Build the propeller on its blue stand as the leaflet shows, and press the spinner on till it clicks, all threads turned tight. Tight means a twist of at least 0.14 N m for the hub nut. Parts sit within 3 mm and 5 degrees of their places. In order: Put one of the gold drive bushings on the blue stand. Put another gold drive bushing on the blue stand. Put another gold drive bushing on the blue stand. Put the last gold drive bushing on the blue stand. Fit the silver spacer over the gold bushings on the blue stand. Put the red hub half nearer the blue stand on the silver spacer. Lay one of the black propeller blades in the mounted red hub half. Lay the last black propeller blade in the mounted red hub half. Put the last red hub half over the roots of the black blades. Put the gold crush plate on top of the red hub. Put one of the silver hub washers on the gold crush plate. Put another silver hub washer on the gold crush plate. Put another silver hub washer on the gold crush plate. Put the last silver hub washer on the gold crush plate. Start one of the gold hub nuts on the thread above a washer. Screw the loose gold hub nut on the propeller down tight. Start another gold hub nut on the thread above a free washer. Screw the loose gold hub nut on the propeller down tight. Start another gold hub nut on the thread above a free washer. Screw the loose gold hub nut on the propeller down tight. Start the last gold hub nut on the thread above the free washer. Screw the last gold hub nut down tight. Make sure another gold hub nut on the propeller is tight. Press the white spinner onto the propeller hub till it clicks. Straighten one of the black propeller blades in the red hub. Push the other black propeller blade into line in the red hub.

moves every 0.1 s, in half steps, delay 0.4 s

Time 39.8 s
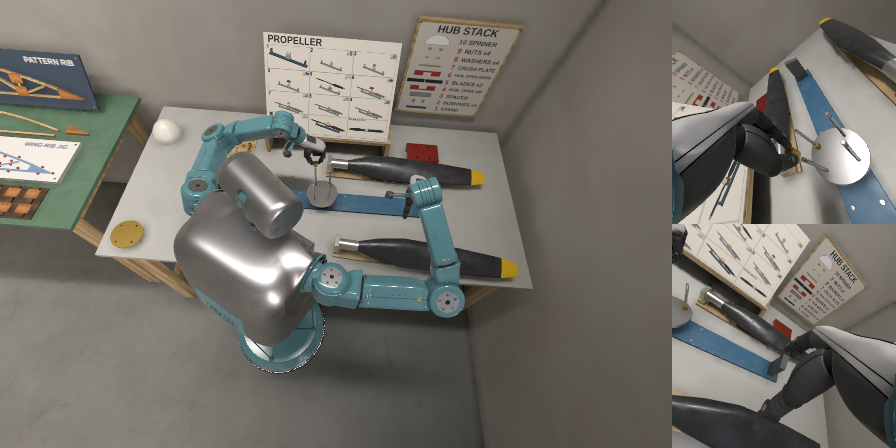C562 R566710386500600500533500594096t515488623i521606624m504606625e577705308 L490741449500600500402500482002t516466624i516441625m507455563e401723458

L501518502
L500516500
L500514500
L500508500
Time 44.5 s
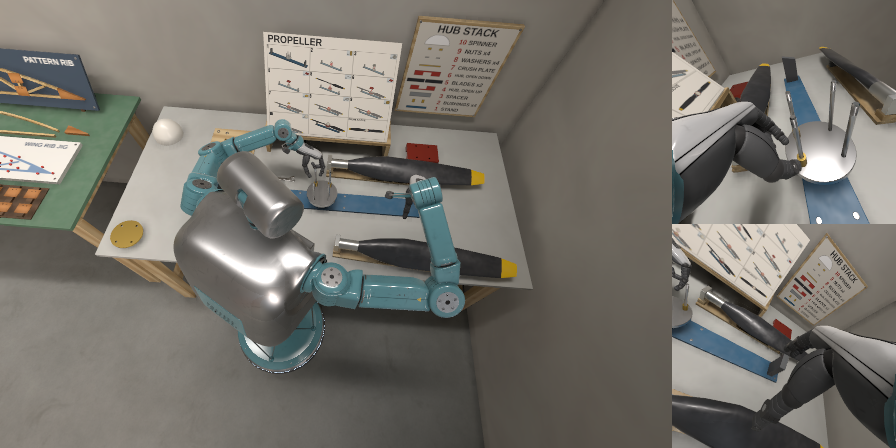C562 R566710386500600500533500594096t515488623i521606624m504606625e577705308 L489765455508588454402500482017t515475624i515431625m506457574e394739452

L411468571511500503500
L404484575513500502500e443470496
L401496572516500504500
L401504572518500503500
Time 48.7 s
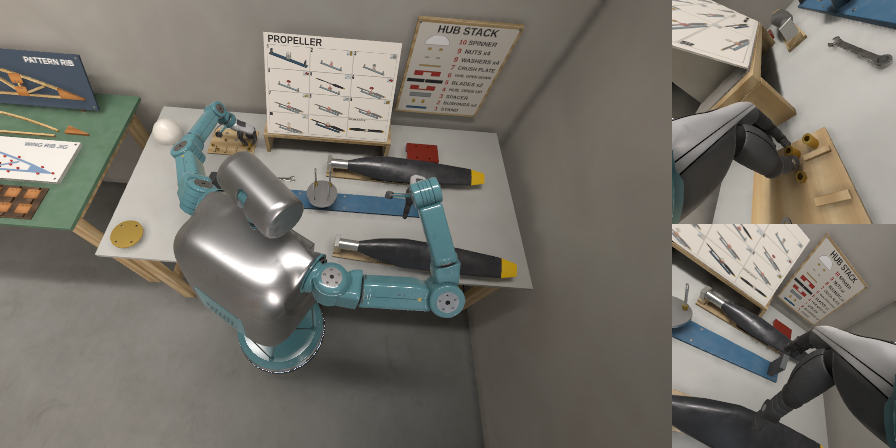C562 R566710386500600500533500594096t515488623i521606624m504606625e577705308 L410791518500600500401500483007t515469624i515438625m506456574e373732448

Lt501489496i501510496m500500497
Lt501487496i501510496m500500497
Li502511497m500500497
Lm500500497
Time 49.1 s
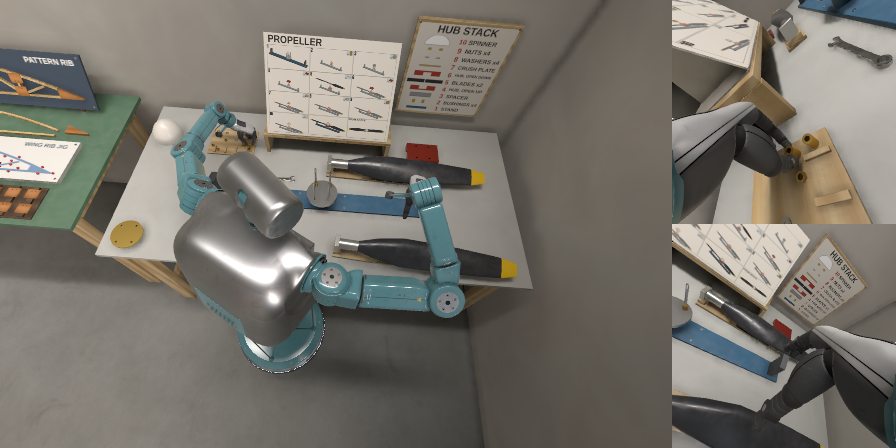C562 R566710386500600500533500594096t515488623i521606624m504606625e577705308 L410791518500600500401500483005t515468624i516440626m506456574e373732448

Lm500500497
L500488500i502512496m500500497
L500468500m500500497
L502446499m500500497
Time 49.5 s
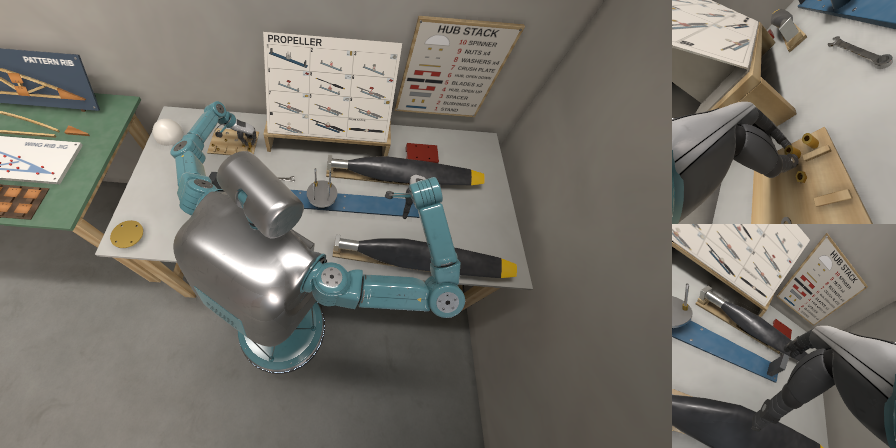C562 R566710386500600500533500594096t515488623i521606624m504606625e577705308 L410791518500600500401500483003t515467624i516441625m506456570e373732448

L505426496
L519412486t502488497m500500497
L538400474e469462495
L557400460
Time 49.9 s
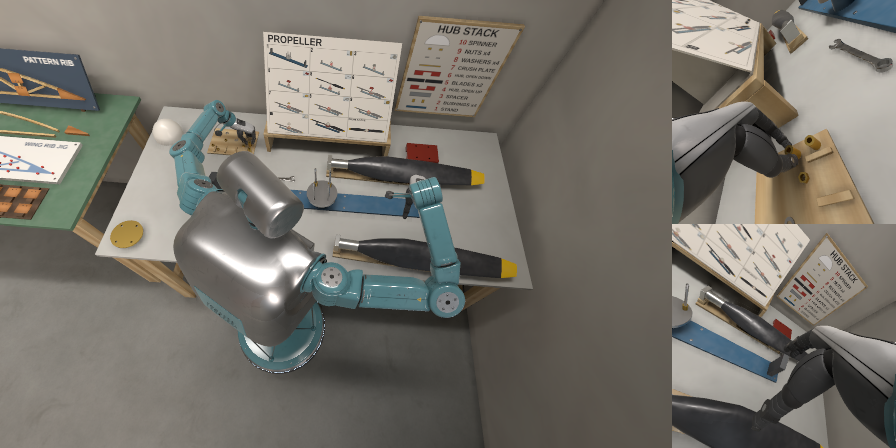C562 R566710386500600500533500594096t515488623i521606624m504606625e577705308 L410788518500600500401500483003t515466624i516441625m506456567e371731448

L572412447
L582426440
L589436434
L591446429t503488496m500499500
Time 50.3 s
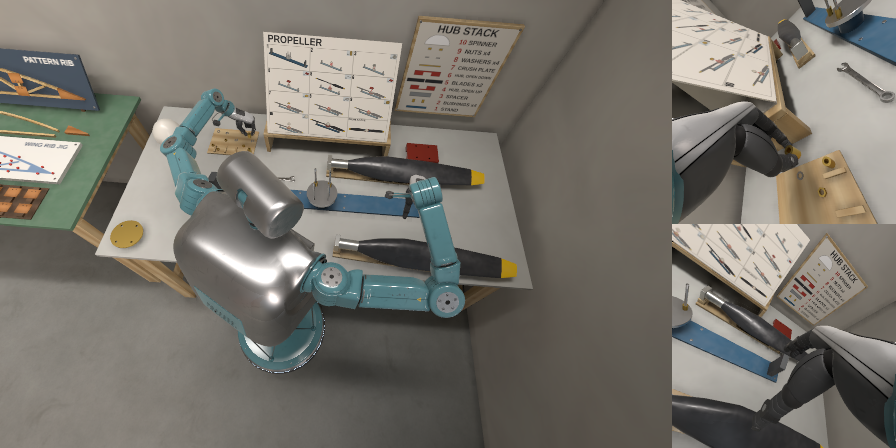C562 R566710386500600500533500594096t515488623i521606624m504606625e577705308 L414770515500600501401500483003t515466624i516441625m506456563e366725447

L592454424
L593460422
L595464419e537500520
L592468418e544498522
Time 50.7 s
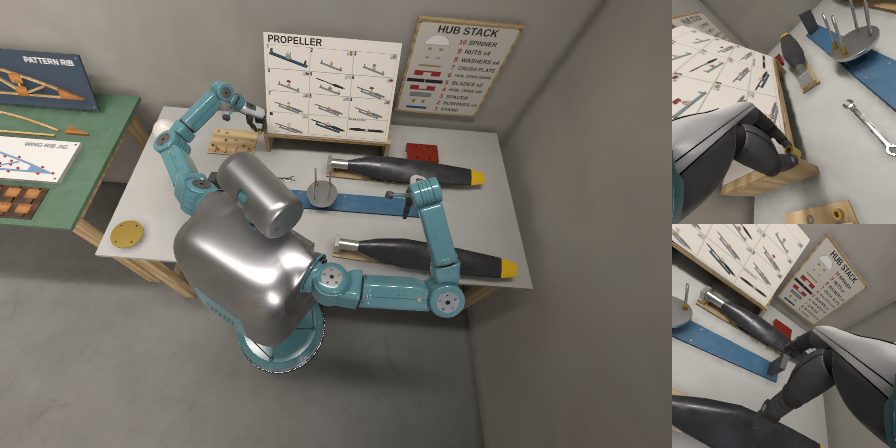C562 R566710386500600500533500594096t515488623i521606624m504606625e577705308 L431753502500600501401500483003t515466624i516441625m506456563e363721447

L592472416
L591476414
L590480412
L590482410
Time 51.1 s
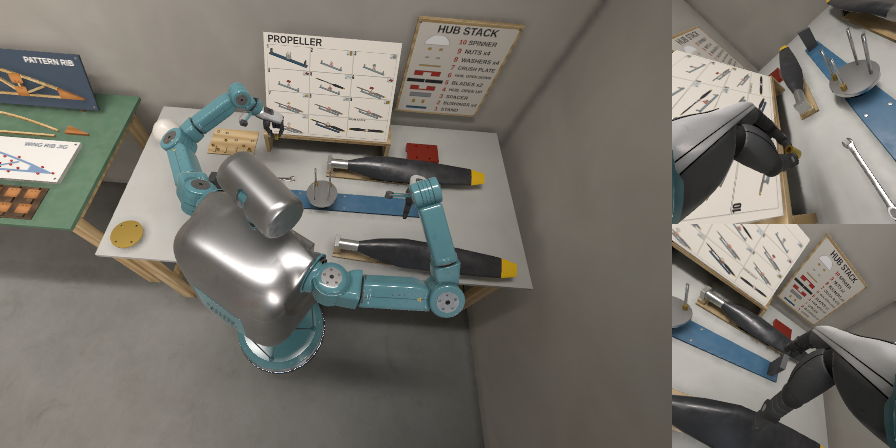C562 R566710386500600500533500594096t515488623i521606624m504606625e577705308 L451744485500600501401500483003t515466624i516441625m506455563e369721450

L589486408
L587490407
L586494405
L580500407
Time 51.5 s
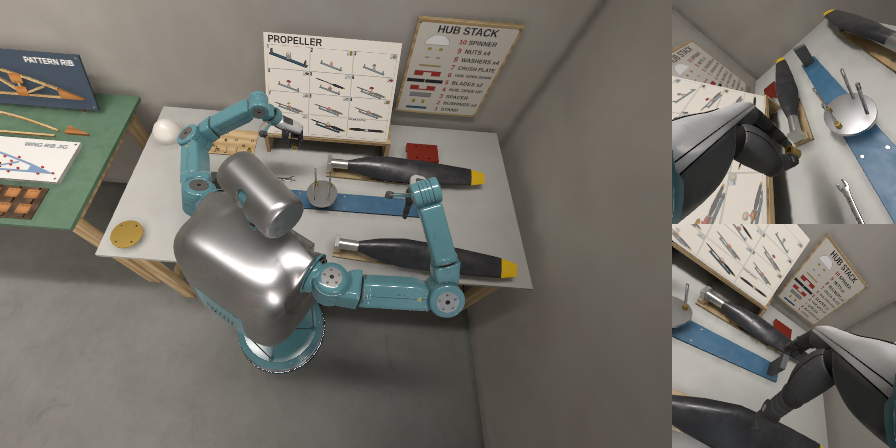C562 R566710386500600500533500594096t515488623i521606624m504606625e577705308 L471739467500600501401500483003t515466624i516441625m506455563e383722456

L572510413
L554520431
L534528454
L518524476
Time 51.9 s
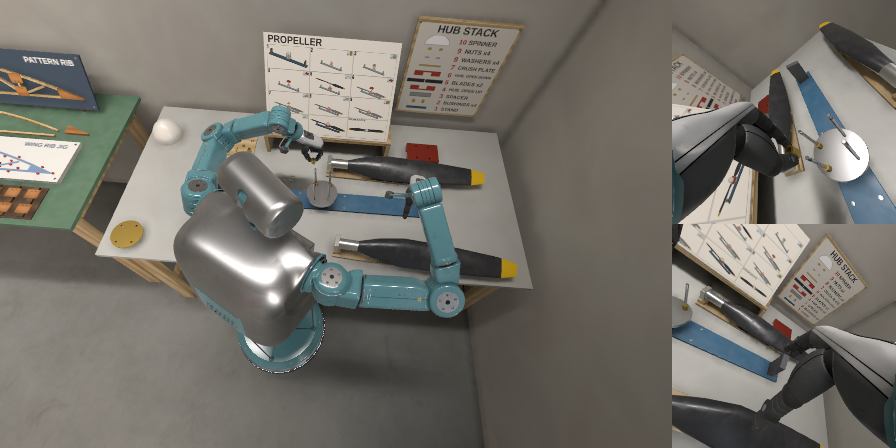C562 R566710386500600500533500594096t515488623i521606624m504606625e577705308 L488736449500600501401500483003t515466624i516441625m506455563e404722458

L506512492
hold
hold
hold
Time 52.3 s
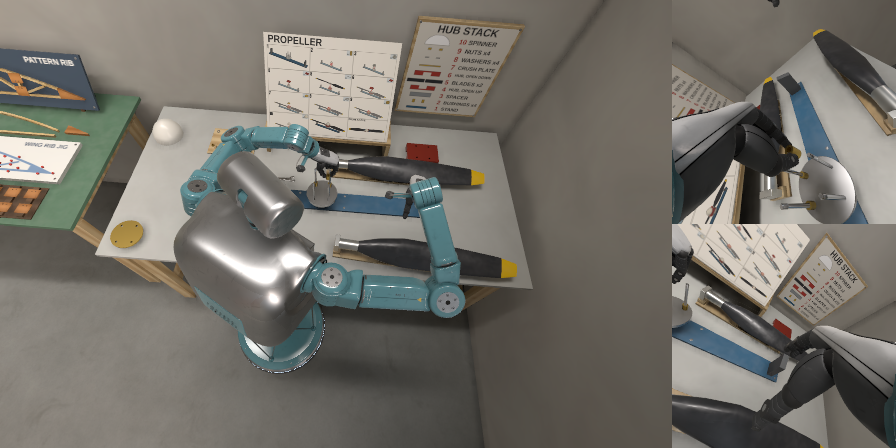C562 R566710386500600500533500594096t515488623i521606624m504606625e577705308 L503740432500600501401500483003t516466624i516441625m506455563e419724456

L499512502
L497524503e490506501
L498524501
L500518500
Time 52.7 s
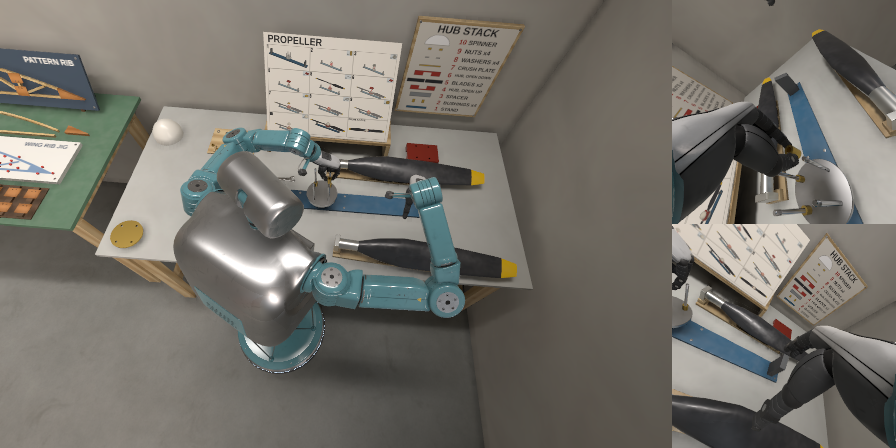C562 R566710386500600500533500594096t515488623i521606624m504606625e577705308 L503742431500600500401500483003t516466624i516441625m506455563e420725455

L500516500
L498516501
hold
hold
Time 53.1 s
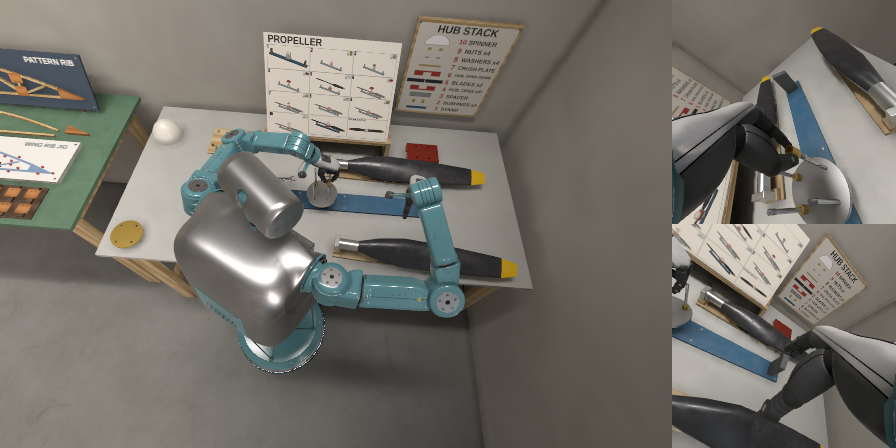C562 R566710386500600500533500594096t515488623i521606624m504606625e577705308 L503746431500600500401500483003t516466624i516441625m506455563e418726456

L500500500
hold
L500502500
L500514500502500501500
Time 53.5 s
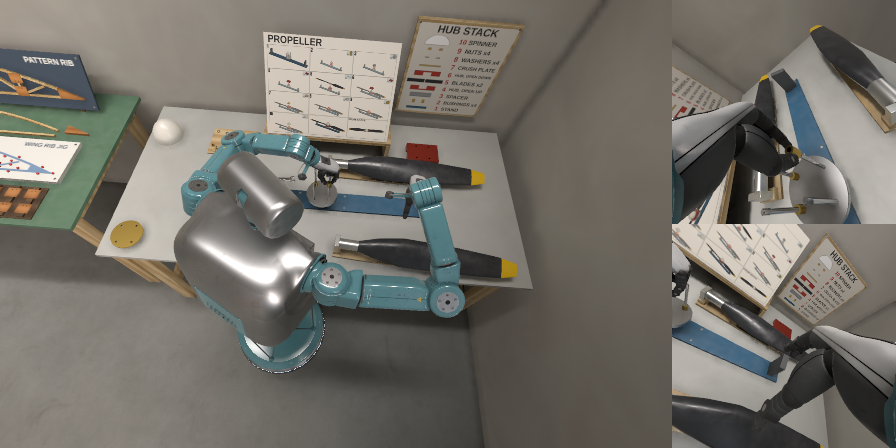C562 R566710386500600500533500594096t515488623i521606624m504606625e577705308 L503748431500600500401500483003t516466624i516441625m506455563e417728455

L500528500507500502500
L501530496520500504500
L502528493533498507500
L502528491543498506500
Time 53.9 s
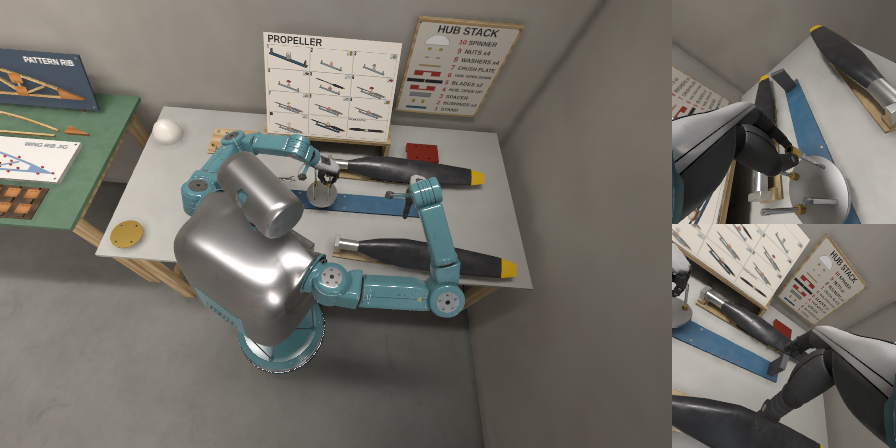C562 R566710386500600500533500594096t515488623i521606624m504606625e577705308 L503749431500600501401500483003t516466624i516441625m506455563e417728455

L502532491548500506500
L502532491542500508500
L500534494533500507500
L501544496520500502500
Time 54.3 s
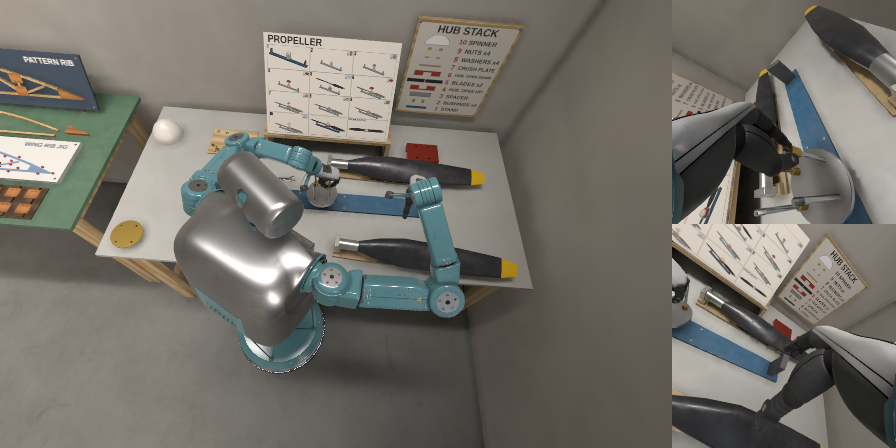C562 R566710386500600500533500594096t515488623i521606624m504606625e577705308 L503755431496598519402500482003t516466624i516441625m506455563e420729454

L498558499507500502500
L499560502t503487496i501511496
L499550502
L499540502
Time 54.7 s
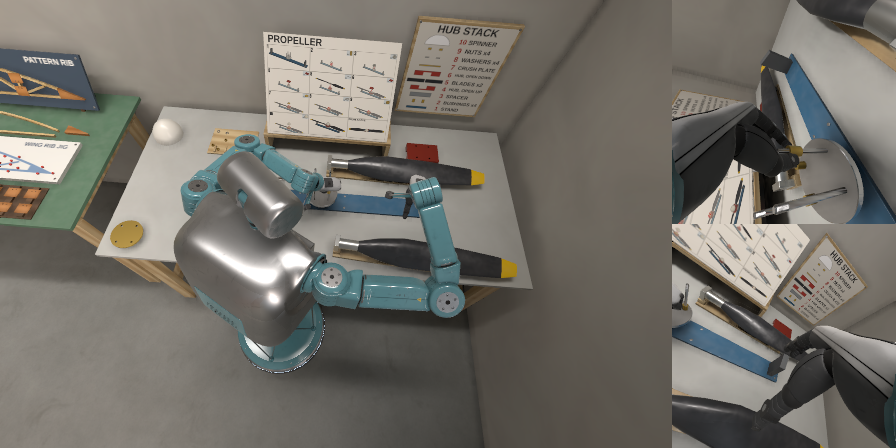C562 R566710386500600500533500594096t515488623i521606624m504606625e577705308 L503761430493589546402501482004t516467624i516442625m506454561e428729452

L499528502
L497516503e492500502
hold
hold
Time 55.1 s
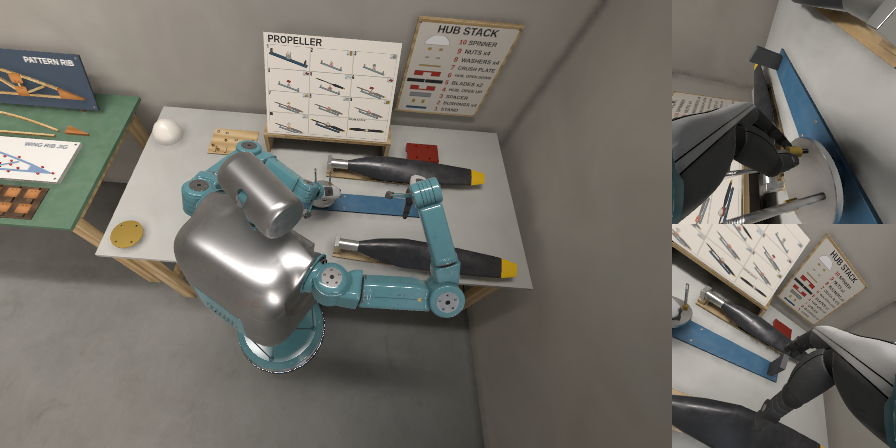C562 R566710386500600500533500594096t515488623i521606624m504606625e577705308 L503773430492588547402500482003t516467624i516442625m506455562e427734450

hold
Lt502494498i501506498
Lt500501500i500501500
Li500499500
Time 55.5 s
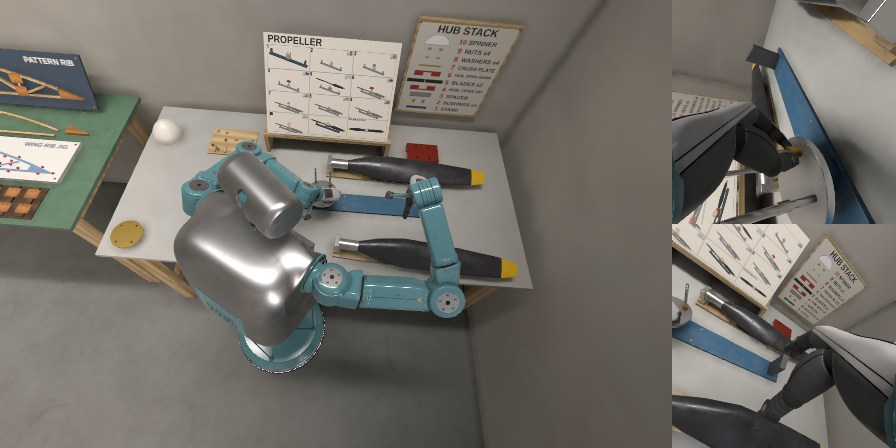C562 R566710386500600500533500594096t515488623i521606624m504606625e577705308 L503775430492588547402500482003t516466624i516442625m506454562e427735450

Lt500501500i500498500
Lt500502500i500498500
Lt500503500i500498500
Lt500508500i500492500m500502504
Lt500506500m500501505
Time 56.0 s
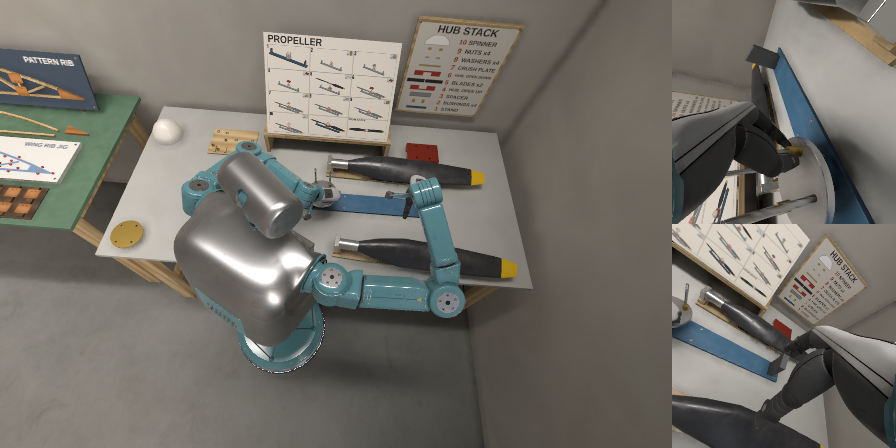C562 R566710386500600500533500594096t515488623i521606624m504606625e577705308 L503775430492588547402500483006t516468624i516440626m506454562e427735450

Lm500501508
Li499498500m500501508
L500502506m500502510
Lm499501511
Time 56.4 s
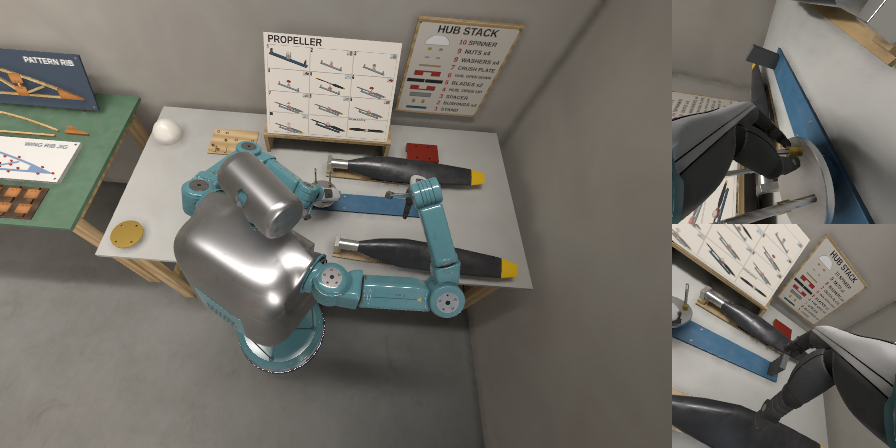C562 R566710386500600500533500594096t515488623i521606624m504606625e577705308 L503775430492588547402500483011t516471624i516437626m506455563e427735450

Lm499499510
Lm499497509
Lm499496508
hold
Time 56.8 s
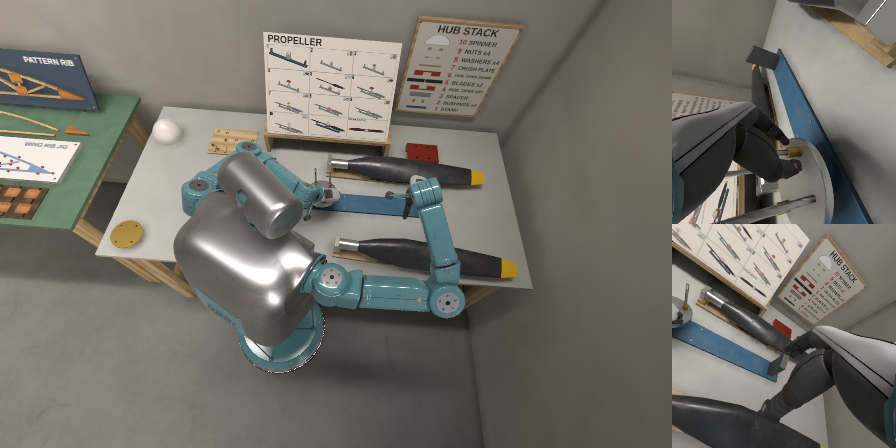C562 R566710386500600500533500594096t515488623i521606624m504606625e577705308 L503775429492588547401501483016t515475624i515431626m507458570e427735450

hold
L499482498m500497503
L500458485
L503436470m500499500
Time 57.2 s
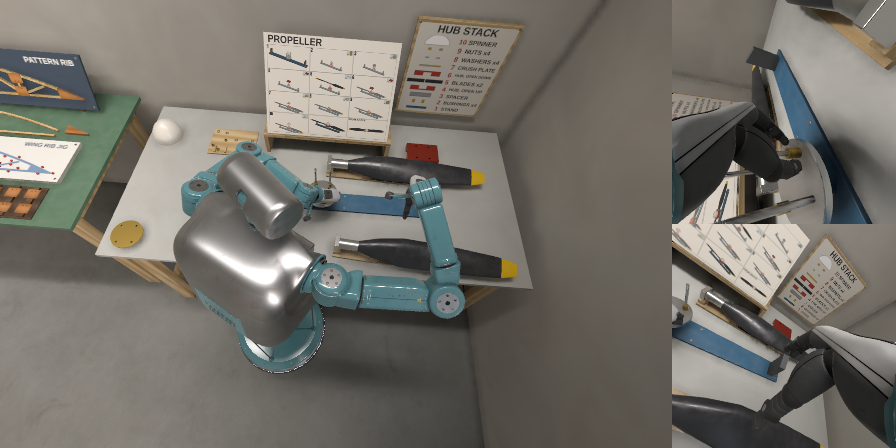C562 R566710386500600500533500594096t515488623i521606624m504606625e577705308 L503775429492588547401501483016t515476624i515431626m506458575e427736450

L507424462m500502496
L506408471498496501500m500502495e544440499
L499396490496490499500e533402511
L488386516494486500500e505372524
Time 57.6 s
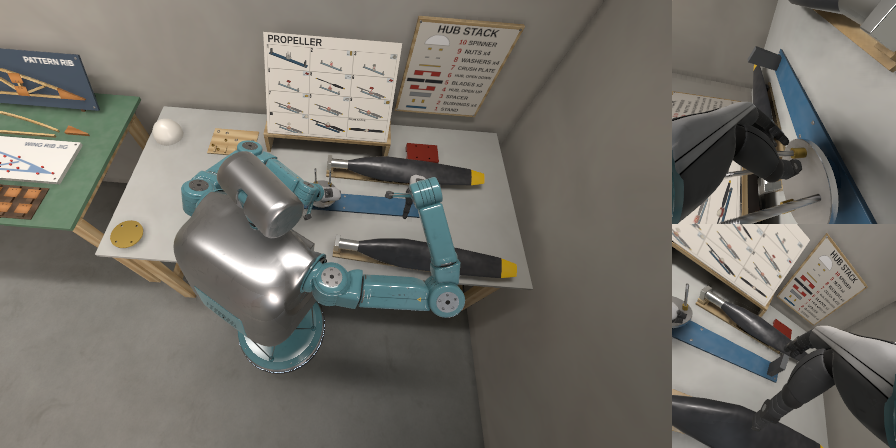C562 R566710386500600500533500594096t515488623i521606624m504606625e577705308 L503771428492588547402500482018t515476624i515431626m506454582e429734450

L474386539494482500500i500499500m500501498e475360526
L459402565491476497500e435378528
L443426586489472497500m500501498e412424527
L430454601489470497500m500501498
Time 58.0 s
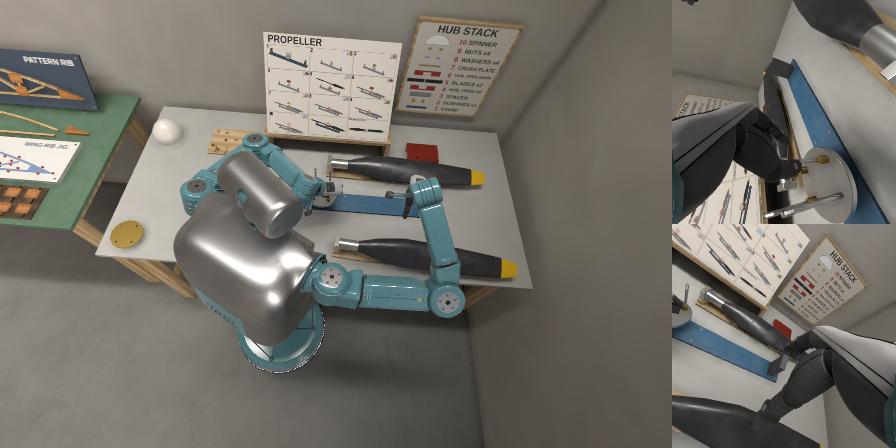C562 R566710386500600500533500594096t515488623i521606624m504606625e577705308 L504755423491588546402501480017t515476624i515432626m506455578e437721450

L425476604488468495500
L419496606490466495500
L416510603490464495500
L413520599489462493500
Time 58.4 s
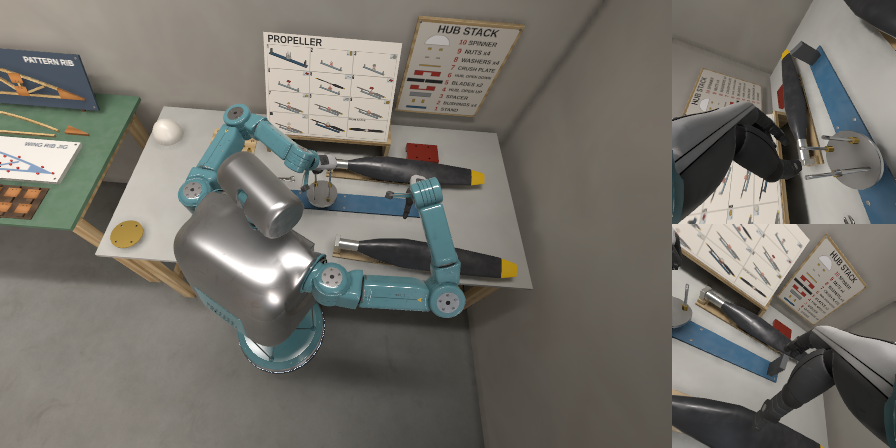C562 R566710386500600500533500594096t515488623i521606624m504606625e577705308 L497733433486591539406501466017t515476624i515431626m506456576e425697456

L412528596489462491500e397524491
L409534592491464490500e399520483
L408538588493464490500
L406544585493462490500
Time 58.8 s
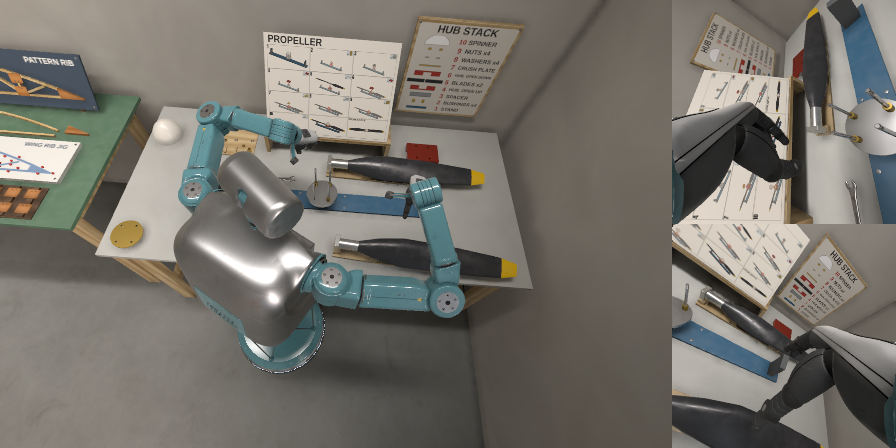C562 R566710386500600500533500594096t515488623i521606624m504606625e577705308 L478729457482595525419500441017t515476624i515431626m506457575e402700460

L407548580493462490500
L406554576495464489500
L405558573495466489500
L403564567497468489500
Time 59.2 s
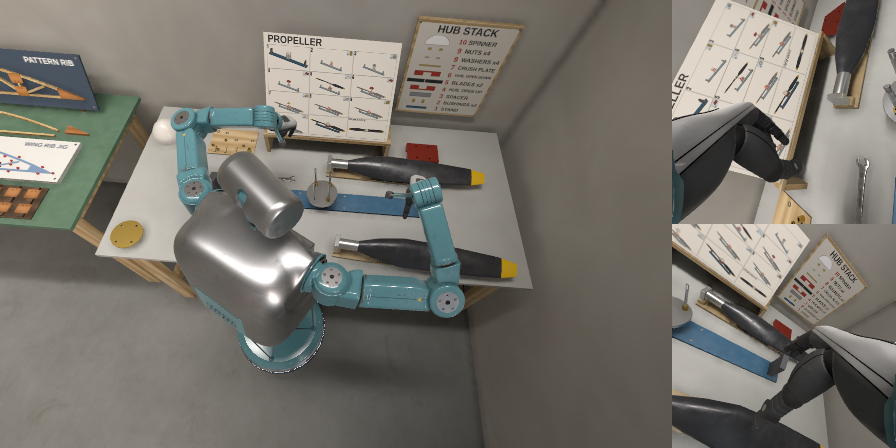C562 R566710386500600500533500594096t515488623i521606624m504606625e577705308 L458737477484598513438500421017t515476624i515431626m506457574e380705456

L404570562497470490500
L409576557497472490500
L413582551500474492500
L426588539500478492500
